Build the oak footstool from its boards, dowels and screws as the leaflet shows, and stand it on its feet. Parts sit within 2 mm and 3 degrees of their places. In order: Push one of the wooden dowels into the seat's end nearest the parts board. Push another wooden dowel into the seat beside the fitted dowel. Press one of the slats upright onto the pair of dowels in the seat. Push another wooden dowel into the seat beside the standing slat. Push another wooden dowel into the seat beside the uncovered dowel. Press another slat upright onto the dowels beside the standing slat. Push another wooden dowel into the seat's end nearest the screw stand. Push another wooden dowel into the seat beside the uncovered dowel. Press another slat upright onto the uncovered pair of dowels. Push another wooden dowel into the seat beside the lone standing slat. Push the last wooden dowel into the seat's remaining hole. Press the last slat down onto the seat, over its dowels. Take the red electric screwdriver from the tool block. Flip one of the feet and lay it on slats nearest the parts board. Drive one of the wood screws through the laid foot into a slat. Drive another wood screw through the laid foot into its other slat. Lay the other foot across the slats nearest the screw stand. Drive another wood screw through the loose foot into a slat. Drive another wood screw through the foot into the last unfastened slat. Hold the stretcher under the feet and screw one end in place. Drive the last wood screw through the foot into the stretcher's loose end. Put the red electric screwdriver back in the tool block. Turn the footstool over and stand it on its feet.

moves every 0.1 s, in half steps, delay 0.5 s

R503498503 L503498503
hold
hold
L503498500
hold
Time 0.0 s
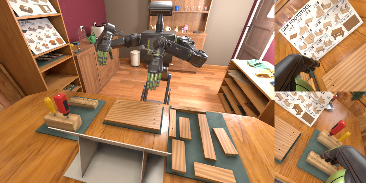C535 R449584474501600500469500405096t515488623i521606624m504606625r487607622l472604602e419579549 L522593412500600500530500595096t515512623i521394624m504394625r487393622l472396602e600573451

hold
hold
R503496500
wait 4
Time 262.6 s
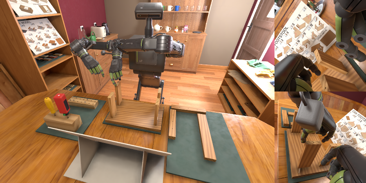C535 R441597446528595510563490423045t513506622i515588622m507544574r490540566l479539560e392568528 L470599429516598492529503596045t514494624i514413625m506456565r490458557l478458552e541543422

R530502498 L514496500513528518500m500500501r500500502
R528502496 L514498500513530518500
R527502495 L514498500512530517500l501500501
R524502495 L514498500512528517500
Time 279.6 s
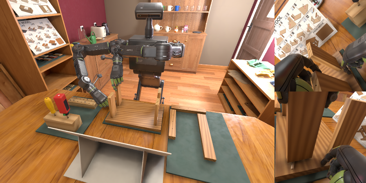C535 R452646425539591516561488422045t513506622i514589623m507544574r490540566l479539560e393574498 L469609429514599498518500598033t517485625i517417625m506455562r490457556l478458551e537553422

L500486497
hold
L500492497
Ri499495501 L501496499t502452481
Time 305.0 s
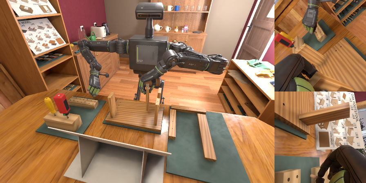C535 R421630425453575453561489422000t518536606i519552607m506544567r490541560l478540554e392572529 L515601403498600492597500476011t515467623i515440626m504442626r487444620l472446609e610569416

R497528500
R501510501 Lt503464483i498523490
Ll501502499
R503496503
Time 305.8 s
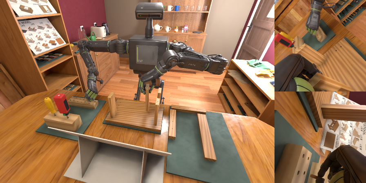C535 R415636424446562443572500431000t518536606i519552607m506544567r490541560l478540554e392573529 L515601403498600492597500476011t514467624i517440626m504441626r488443621l472446609e610569416

R503508503i500497499r500500501 Ll501500500
R506516505t500503499r499500500 Li501523490l501500500
R506516505i501497498m500500499l500500499 Li497525489m499510495
R503512503r500501499 Li494525488
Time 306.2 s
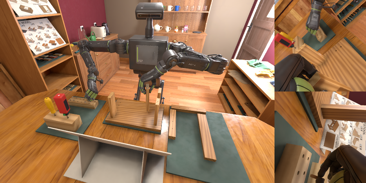C535 R415636424446562443572500431000t518536606i519552607m506544567r490541560l478540554e392573529 L515601403498600491597500476011t515467624i517440626m504441626r488444621l472447609e610569416

R501506501i501496498
Li498524489m501511495
hold
Rt501503499 Li499523490
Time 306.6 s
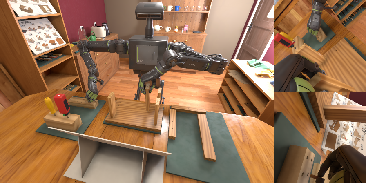C535 R415639424446561443572500431000t518536606i519552608m506544567r490541560l478540554e392573528 L515601403498600491597500476011t516468624i526441626m506441626r487441622l473447609e610569416

hold
Lt504464482i497524489m499510496
R503494503r500500499 Li491525487r501506498
R503484503l501501500
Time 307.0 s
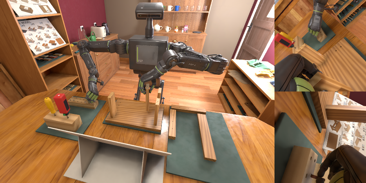C535 R415640424446561443572500431000t517536606i520552608m506544566r490542559l478540554e392574528 L515601403498600491597500476011t516467624i519440626m505441625r487443621l473447609e610569416

R501480501 Lt506463482i495524488m500511495
R501486501 Li499522490
hold
Li501521491
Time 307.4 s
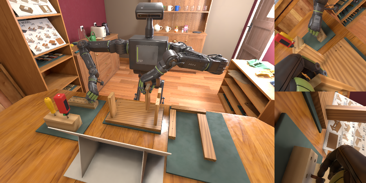C535 R415640425446562443572500431000t517536606i520552608m506544566r490542559l478540554e392573528 L515601403498600492597500476012t515468624i524442626m505441626r487441622l473447609e610569416

Li504519493
Lt502464482i502522491
Lt500464482i497525489m500509496r500503499
R501496501
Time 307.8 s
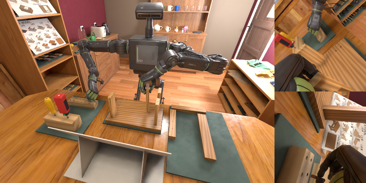C535 R415637425446562443572500431000t517536606i520552608m506544566r490542559l479541553e392573529 L515601403498600491597500476011t517468624i516441625m504443625r488445620l473447609e610569416

R500494500 Li494526487r501505498
Li496525488r501505498
Li498524489
Li500523490
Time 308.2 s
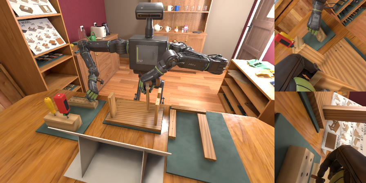C535 R415637425446562443572500431000t517536606i520552608m506544566r490542559l479541553e392573529 L515601403498600491597500476011t520468624i526441626m505442626r488443621l473447609e610569416

hold
Lt499465482i501523490
Lt499465483i504520492r500501500
R501504501499500499500
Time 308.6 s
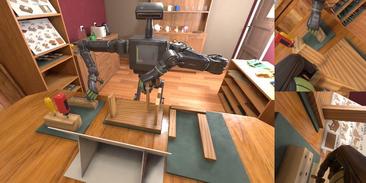C535 R415637424446562443572500431000t517536606i520552608m506544566r490542559l479541553e392573529 L515601403498600491597500476011t519467624i521440626m505442626r488445621l473447609e610569416

R503514500 Li504522491m501510495
R503516500
R503512500 Lt498466483i502524490r500503499
R503506503
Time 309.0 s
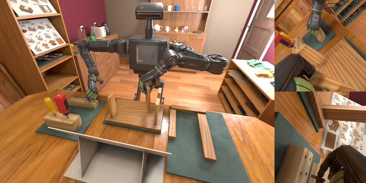C535 R415637424446562443572500431000t517536606i520552608m506544566r490542559l479541553e392573529 L515601403498600491597500476010t519466623i516439626m504443625r488447620l473447609e610569416

hold
hold
Lt497466483m500510495
Rt501503499
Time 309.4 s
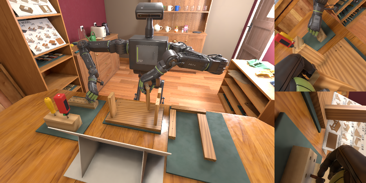C535 R415640424446562443572499431000t518536606i520552608m506544566r490542559l479541553e392574527 L515601403498600491597500476010t519466623i517439626m505442626r488446621l473447609e610569416

R501500501i500497498
R501504501r500500501l500499501
R503506503i500498498m500500501 Lt496467483
R503506503
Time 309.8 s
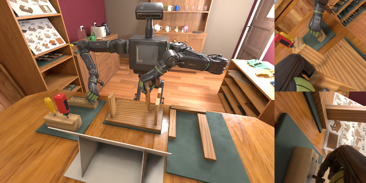C535 R415641424446562443572499431000t518536606i520552608m506544566r490542559l479541553e392574527 L515601403498600491597500476010t518466623i516439626m504442626r488447620l473447609e610569416

R503504503r500499501
hold
hold
R503498500t501502500m500500501
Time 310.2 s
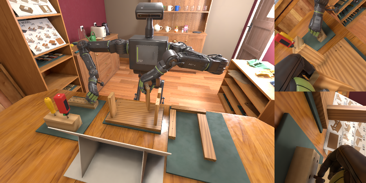C535 R415642424446562442572499431000t518536606i519552608m506544567r490542559l479540554e392574527 L515601403498600491597500476010t518466623i516439626m504442626r488447620l473447609e610569416

Rt500501500i500499499 Lt496467484i504524490
Rt500499500i500501500m500500499
Rt500497500i500503500m500500499
Rt500495500i499505500
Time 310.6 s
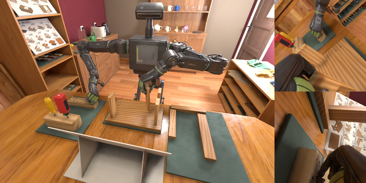C535 R415643425446562443572499431000t518536606i519552608m506544567r490541560l479540554e392574527 L515601403498600491597500476010t517466623i516439626m504442626r488446621l473447609e610569416

Rt500493500i499508500m500500502r500500502l500500502 Lt496466483r501506497
Rt500494500r500499503
Rt500495501m500500502r500499504
Rm500500502r500500502l500500502
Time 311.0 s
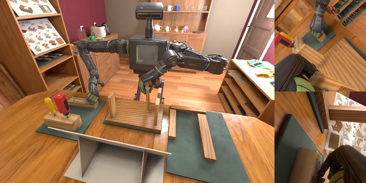C535 R415643424446562443572499431000t518535606i519553608m506544567r490541560l479540554e392574526 L515601403498600491597500476011t516467624i519439626m504442626r487444621l473447609e610569416

R500492503m500500502r500500502
R500484503m500500502r500500502l500500502
R501478501m500500502 Lr500505498l499500500
R501478501t500504499m500500502l501499502
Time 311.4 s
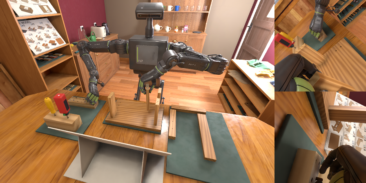C535 R415643424446562443572499431008t517529606i518561608m506543569r490540563l478540556e392574526 L515601403498600492597500476011t516467624i519440626m504442626r488444621l473447609e610569416

R503486500t500505499m500500502
R503492500t500504500m500500502
hold
Li500522490r501507497l501500500
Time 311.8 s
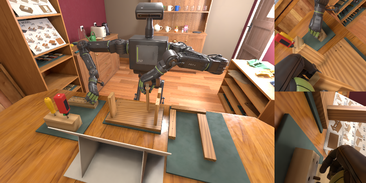C535 R415640424446562443572499431010t518527607i518562608m506543571r490540566l478540558e392574528 L515601403498600491597500476011t516467624i519440626m504442626r487444621l472447609e610569416

hold
hold
R503496503498510496500
R503494503498520490500
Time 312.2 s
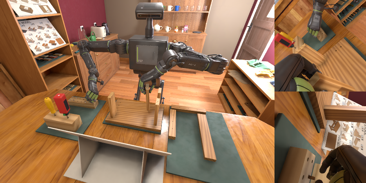C535 R415639424446562443572499431005t518532606i518562608m506543574r491540566l479539560e392573528 L515601403498600491597500476011t515467624i519440626m504442626r487444621l472447609e610569416

R503494500498528484500
R503492500497532483500
R503492503498532484500
R503492503499532483500
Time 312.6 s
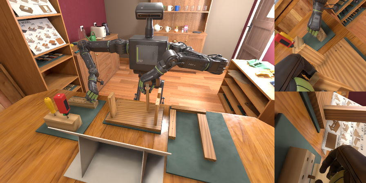C535 R415639425445562444570498429005t518532607i518562608m506543574r491540566l479539560e392573528 L515601403498600491597500476011t514467624i516440625m504442626r487445621l472446609e610569416

R503492503498532482500
R501492501497532483500 Lt499466484i504523491m501510496l499500500
R501492501497534483500
R501492501499534483500 Lt499465483l501501500
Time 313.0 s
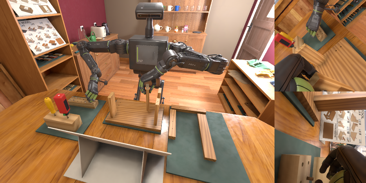C535 R415638425442568455552489415005t518532607i518562608m506543574r491540566l479539560e391574524 L515601403498600492597500476011t514467624i516440625m504442626r487445621l472446609e610569416

R501492501499532483500
R501492501497532483500e500498467
R501494501497532483500e500498467 Li504523490l500499500
R500492500498532484500
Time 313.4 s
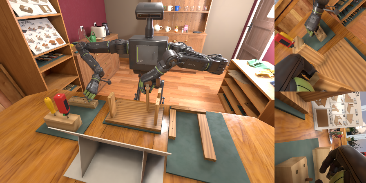C535 R415637425442575468527481406005t518532607i518562608m506543574r491540566l479539560e391575519 L515601403498600491597500476011t514467624i516440626m504442626r487445621l471446609e610569416

R499492501499532483500
R499490501499532483500 Ll501501500
R500492503497534483500
R500492503497532483500
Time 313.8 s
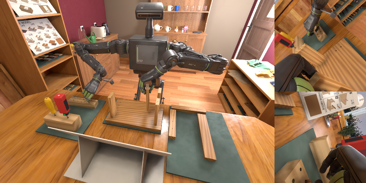C535 R415636426447582481501477403005t518532607i518562608m506543574r491540566l479539560e391575513 L515601403498600491597500476011t514467624i516440626m504442626r487445621l472447609e610569416

R500492503499532483500
R499492501499532483500 Ll499500500
R499492501497532483500
R499492501497534483500e502494480
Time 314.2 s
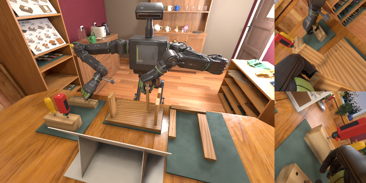C535 R415635426455589492473477406005t518532607i518562608m506543574r491540566l479539560e391575507 L515601403498600491597500476011t514467624i517440626m504442626r487444621l472446609e610569416

R500494503499532483500e502492480
R499496501498530484500
R500516503498524487500
R500532503500516492500
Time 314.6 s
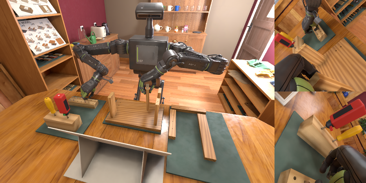C535 R415634427466594500449481416005t518532607i518562608m506543574r491540566l479539560e392576503 L515601403498600491597500476011t514467624i517440626m504442626r487444621l471446609e610569416

R500524503500508497500
R501506501
R501498501500500500500
hold
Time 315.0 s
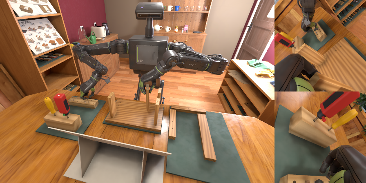C535 R415635427478597504430487430005t518532607i518562608m506543574r491540566l479539560e392575499 L515601403498600491597500476011t514467624i517440626m504442626r487444621l471446609e610569416

R501498501
hold
hold
hold
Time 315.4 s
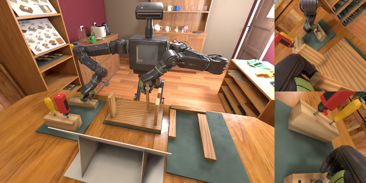C535 R415638428480598505427488433005t518532607i518562608m506543574r491540566l479539560e393577498 L515601403498600491597500476011t514467624i517440626m504442626r487444621l471446609e610569416

Lt500465483m501509496r501507497l501500500
R502506504
R500514503
R499516504
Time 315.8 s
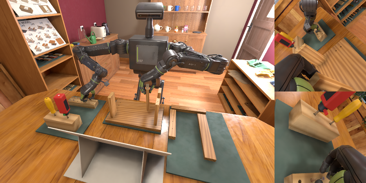C535 R415638427480598505427488433005t518532607i518562608m506543574r491540566l479539560e393577498 L515601403498600491597500476011t514467624i517440626m504442626r487444621l471446609e610569416

R500514503
hold
R501500501
hold
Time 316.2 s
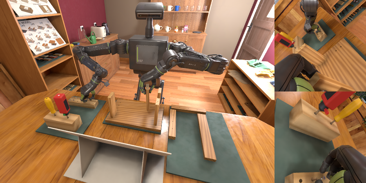C535 R415640428480598505427488433005t518532607i518562608m506543574r491540566l479539560e393577498 L515601403498600491597500476011t515467624i517440626m505442626r487444621l472446609e610569416

hold
hold
Rt500503500i501495500
hold
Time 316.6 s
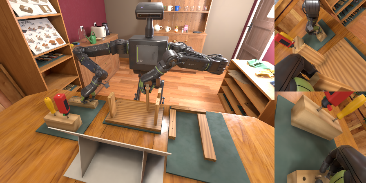C535 R415643428480598505427488433005t518532607i518562608m506543574r491540566l479539560e393578498 L515601403498600491597500476011t515467624i517440626m505442626r487444621l472446609e610569416

Rt500503500i500495500
Rt500503500i500495500
Ri500495500
Rt500502500i501495500
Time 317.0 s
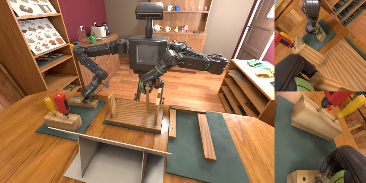C535 R415643428480598505427488433004t518533607i518560608m506543574r491540566l479539560e393578498 L515601403498600491597500476011t515467624i517440626m505442626r487444621l472446609e610569416

Rt500499499i500499499 Lt501465483
Rt500501498i500498498m500500499r500500498l500500498
Rm500500497r500500497l500500497
R501486501t500503499i500497499
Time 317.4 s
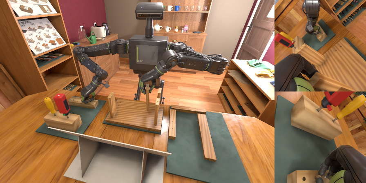C535 R415642428480598505427488433000t518536607i519554608m506543574r491540566l479539560e393578498 L515601403498600491597500476011t515467624i517440626m505442626r487444621l472446609e610569416

R501472501m500500497r500500497l500500497
R503458503m500500497r500500497
R506450503t501503499i501497499m500500497l500501498
R534454505499498501500m500500497r499501498e502486483
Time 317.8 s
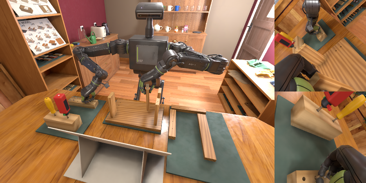C535 R415642428480598505427488433000t518536606i519553607m507543573r491540564l479539558e393578498 L515601403498600491597500476011t515467624i517440626m505442626r487445621l472446609e610569416

R570468508500496500500m500501498l500501499e511490453
R592484510501496501500i500497498l500501499
R602496511501496501500
R605502511500496500500e541516407
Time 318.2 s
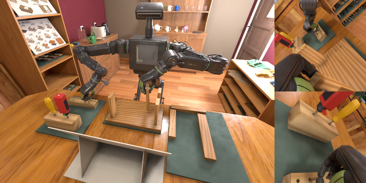C535 R415635428480598505427488433000t518537606i519552608m507543569r491540561l479539555e392576500 L515601403498600491597500476011t515467624i517440626m505442626r487445621l472446609e610569416

R607502512501496499500e552496398
R605502514501494499500e566480395
R604504512r500501499e579466393
R595516512503496500500e584466401
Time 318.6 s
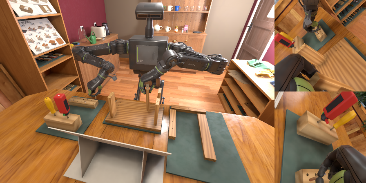C535 R433631430479598504429487431000t518537606i519552608m507544567r490541560l478541554e396576486 L515601403498600492597500476011t515467624i517440626m505442626r487445621l472446609e610569416

R581528510e584472419
R551540507e563486447
R521544504e537496472
R506530503e517500488
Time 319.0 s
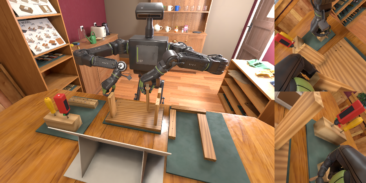C535 R456632432479598503432488428000t518537606i519552608m507544567r490541559l478541554e410573463 L515601403498600492597500476011t515467624i517440626m505442626r487445621l472446609e610569416

R500510503e507494496
R500502503500498500500e501496499
Re496504502
hold
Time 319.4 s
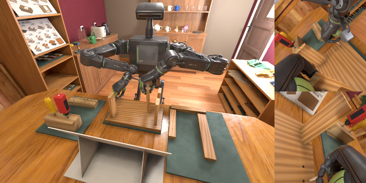C535 R469640433479598503433488427000t518537606i519552608m507544567r490542559l478541554e424569450 L516601402498600492597500476011t515467624i517440626m505442626r487445621l472446609e610569416

hold
hold
hold
hold
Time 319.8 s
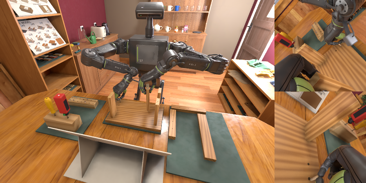C535 R469641433479598503433488427000t518537606i519552608m507544567r490542559l478541554e425569450 L516601403498600492597500476011t515467624i517440626m505442626r487445621l472446609e610569416

hold
Lt502465483m499508496r502507496
hold
hold
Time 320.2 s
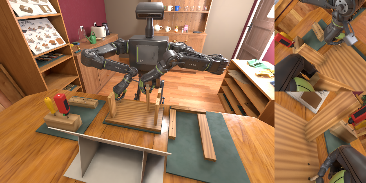C535 R469641433479598503433488427000t518537606i519552608m507544567r490542559l478541554e425569450 L516601402498600492597500476011t515467624i517440626m505442626r487445621l472446609e610569416

hold
hold
Lt500465483m501507497r500505497
Rt500503499
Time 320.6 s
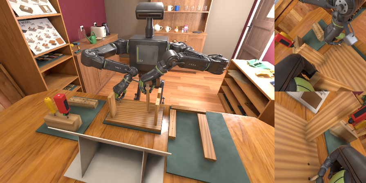C535 R469641433479598503433488427000t518537606i519552608m507544567r490542559l478541554e425569450 L516601402498600492597500476011t516467624i517440626m504442626r487445620l472446609e610569416

Ri501498499
Lr501504498
hold
hold
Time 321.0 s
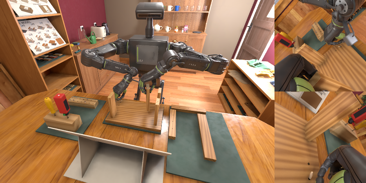C535 R469642433479598503433488427000t518538606i519550607m507544567r490542559l478541554e425569450 L516601402498600492597500476011t516467624i517440626m503442625r487446620l472446609e610569416

hold
R501498501502500504500t500501499e510490493
R501498501503500508500r500500501e521486487
R500496500m500500501l501499501
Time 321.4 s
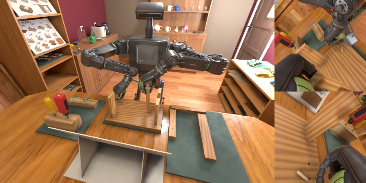C535 R469642433479598503433488427000t518539606i520550607m507544567r490542559l478541554e425569450 L516601403498600492597500476011t516467624i517440626m504442626r487445620l472446609e610569416

hold
hold
Rt500502500
hold
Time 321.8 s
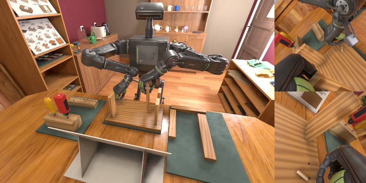C535 R469642433476597504434487426000t518538606i520550607m507544567r490542559l478541554e427568448 L516601403498600492597500476011t516467624i517440626m504442626r487445620l472446609e610570416

hold
hold
Rt500502499 Lt499465483r500503498
hold
